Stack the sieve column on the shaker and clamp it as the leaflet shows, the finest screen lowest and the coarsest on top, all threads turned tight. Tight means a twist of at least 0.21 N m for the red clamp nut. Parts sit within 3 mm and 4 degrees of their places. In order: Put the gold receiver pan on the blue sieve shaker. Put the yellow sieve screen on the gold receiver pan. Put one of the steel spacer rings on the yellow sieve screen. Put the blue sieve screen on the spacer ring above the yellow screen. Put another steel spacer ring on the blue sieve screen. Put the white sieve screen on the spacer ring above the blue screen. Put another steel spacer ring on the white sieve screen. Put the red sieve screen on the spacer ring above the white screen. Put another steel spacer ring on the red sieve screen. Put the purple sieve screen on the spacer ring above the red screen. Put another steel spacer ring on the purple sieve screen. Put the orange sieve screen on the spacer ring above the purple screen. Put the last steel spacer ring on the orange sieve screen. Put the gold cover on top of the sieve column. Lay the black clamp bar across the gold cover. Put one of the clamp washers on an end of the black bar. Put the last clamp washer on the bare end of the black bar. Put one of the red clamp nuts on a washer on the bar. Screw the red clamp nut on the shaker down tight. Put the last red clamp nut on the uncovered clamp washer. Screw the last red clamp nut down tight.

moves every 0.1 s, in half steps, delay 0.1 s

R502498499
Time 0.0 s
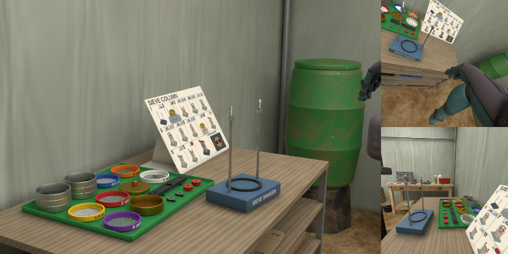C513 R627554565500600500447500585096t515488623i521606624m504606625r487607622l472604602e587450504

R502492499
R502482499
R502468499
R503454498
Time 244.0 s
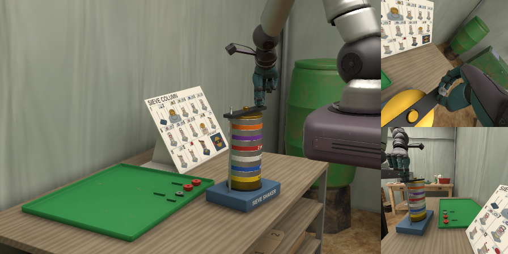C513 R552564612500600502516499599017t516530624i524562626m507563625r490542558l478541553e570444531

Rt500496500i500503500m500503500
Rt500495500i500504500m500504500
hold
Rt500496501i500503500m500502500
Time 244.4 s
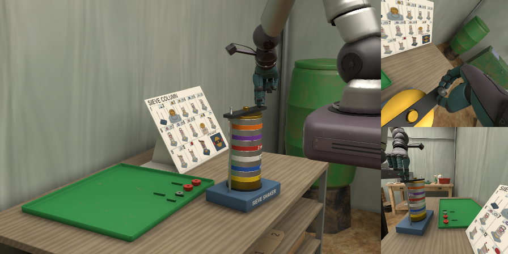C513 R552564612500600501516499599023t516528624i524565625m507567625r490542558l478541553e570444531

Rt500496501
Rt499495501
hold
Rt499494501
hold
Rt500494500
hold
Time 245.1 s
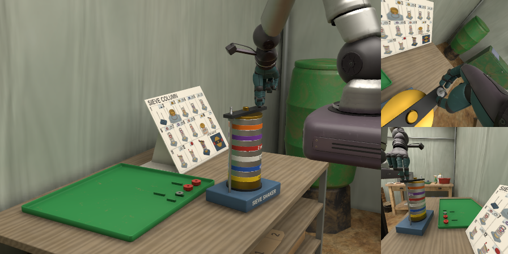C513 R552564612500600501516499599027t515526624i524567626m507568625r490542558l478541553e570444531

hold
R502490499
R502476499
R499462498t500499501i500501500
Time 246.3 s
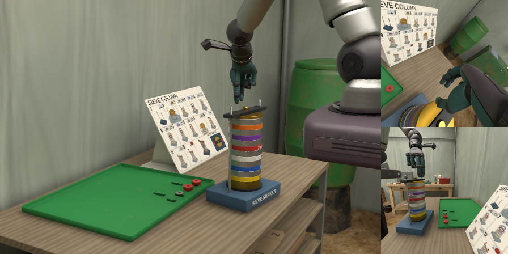C513 R530563613500600501522499598031t515524624i524570626m507570625r490541564l478539558e563448536

R390580490500516500500
R400590477500516500500r500499501l501500501
R408596466500516500500
R415600459500516503500
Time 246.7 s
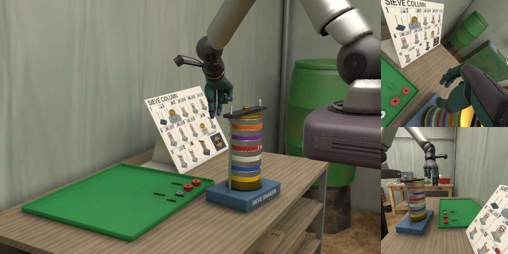C513 R513577611501600501531499595031t515524624i524570626m507570625r490540566l479539560e547459540

R418602457500516503500
R422608456500516503500e417590509
R428612457500516500500e420596510
R436616461500516500500
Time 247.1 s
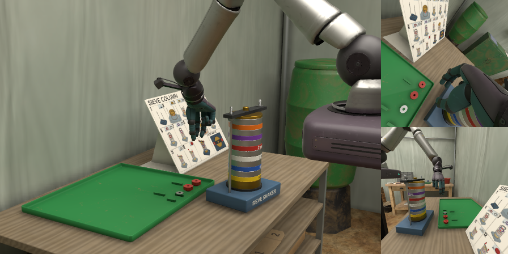C513 R502591605500600501538499593031t515524624i524570626m507570625r490540566l479539560e536468541

R445620466500516500500
R454624472500514500500
R463624477500512500500
R476610485
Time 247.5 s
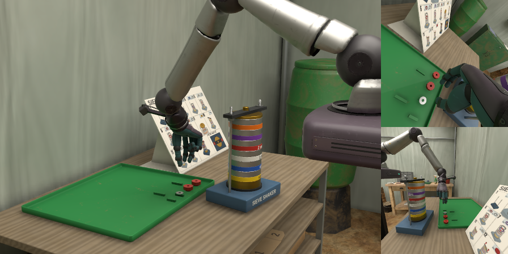C513 R492611599500600500546499589031t515524624i524570626m507570625r490540566l479539560e525485542

R486594491498506501500e473586510
R494570495e484562509
R499550498e490548510
R502528499501500502500e494528505
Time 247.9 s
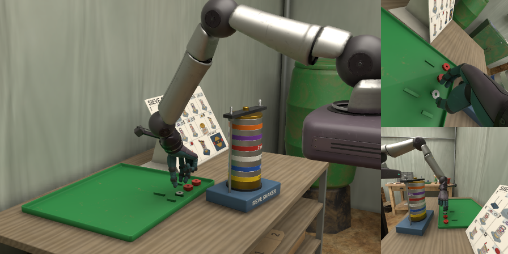C513 R490625598501600500549500587031t515524624i524570626m507570625r490540566l479539560e519500543

hold
hold
hold
hold
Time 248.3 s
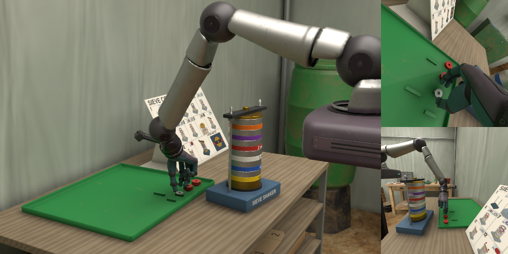C513 R490628598500600500549500587031t515524624i524570626m507570625r490540566l479539560e518503543

R503510500
R503520500
R504528499
R503528498
R503520498
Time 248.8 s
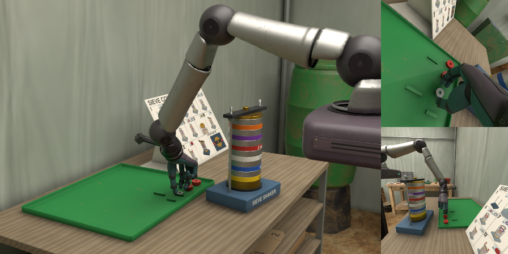C513 R490631598500600500549500587031t515524624i524570626m507570625r490540566l479539560e518505543

hold
hold
hold
Rt500505500i500494500m500495500
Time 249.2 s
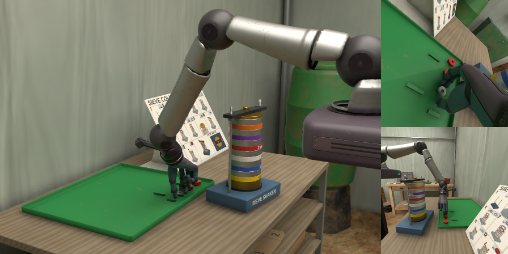C513 R490633597500600500549500587031t515524624i524570626m507570625r490540566l479539560e517507543

hold
Rt500505500i500494500m500495500
Rt500504500i500494500m500495500
Rt500504500i500494500m500495500
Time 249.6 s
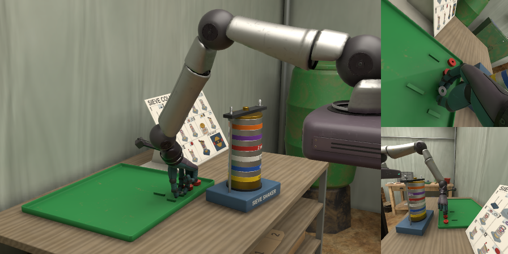C513 R490633597500600500549500587019t515529625i524563626m507564625r490540566l479539560e517507543

Rt500499500i500499500m500495500
Rt500504499i499498499m500499499l500500499
Rt500509497i499496498m499498498r500500497l500500497
R503498500
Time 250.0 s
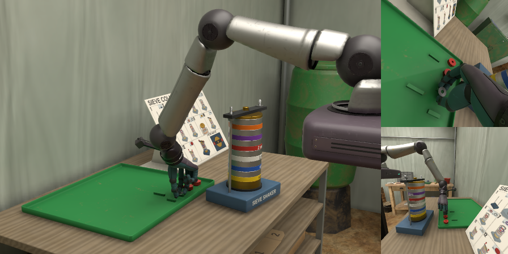C513 R490633597500600500549500587018t515528625i524561626m507562625r490540566l479539559e517507543

R503492500t501509498m500496499r500500497l501500497
R503484500t501507499i499496499r500500497l501501498
R503470500l501501498
R503462500r500500497l500500498
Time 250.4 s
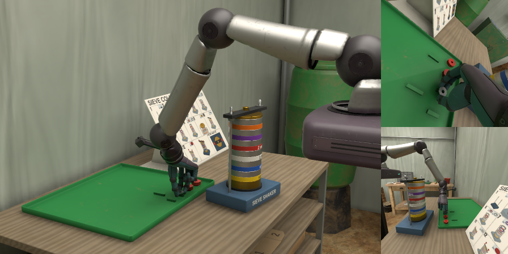C513 R490631598500600501549500587016t515530624i524560625m507562626r490540561l479540555e517505543

R503462500t501508498r500501497l500500498
R502468499
R502480499
Rr500501499l500501499
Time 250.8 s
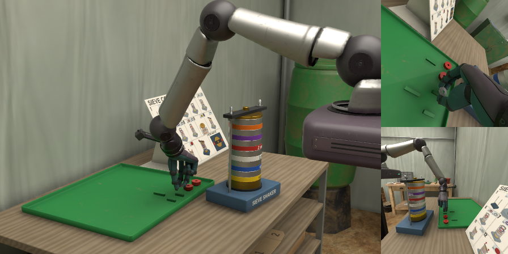C513 R490626597500600501548500587016t515530624i524560625m507562626r490541558l479540553e518501542

hold
R503498500
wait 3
R507486500
R512472499
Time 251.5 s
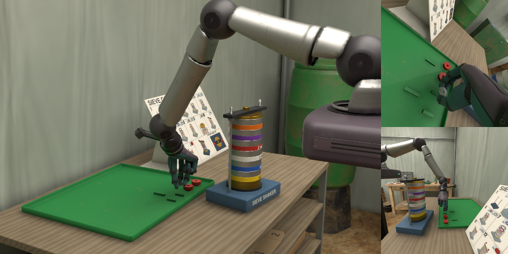C513 R490626597500600500549500587016t515530624i524560625m507562626r490541558l478541553e518500542

R524444495500502500500
R535418494e529422496
R546394491499506498500
R551382492499508498500
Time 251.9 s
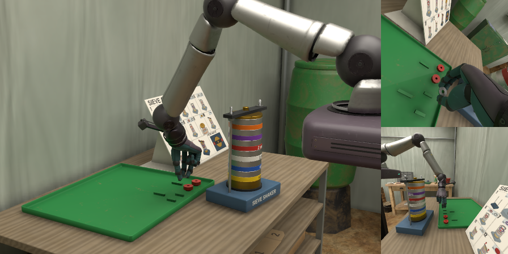C513 R494615597500600500550500587016t515530624i524560625m507562626r490541558l478541553e522489541

R554374489499510498500
R556372488499510498500
R558372487500510497500
R560372487500510497500e573402478
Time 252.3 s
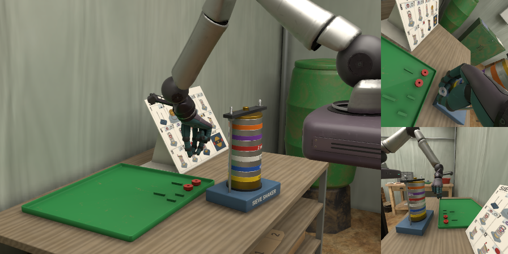C513 R503595595501600500554499584016t515530624i524560625m507562626r490541558l478541553e531472538

R559372486500510497500
R561372485499510498500
R561374482498510497500
R563376478498510497500
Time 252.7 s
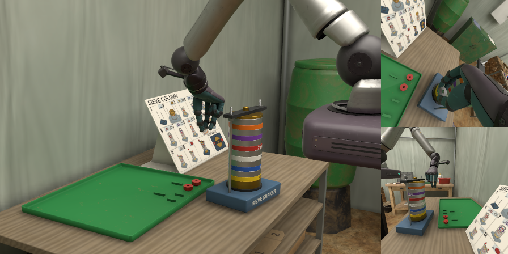C513 R512574593502600500559499581016t515530624i524560625m507562626r490541558l478541553e544457533

R566384468498510497500
R570396460499508498500
R567422450i500497500m499495498r500501499
R561446447
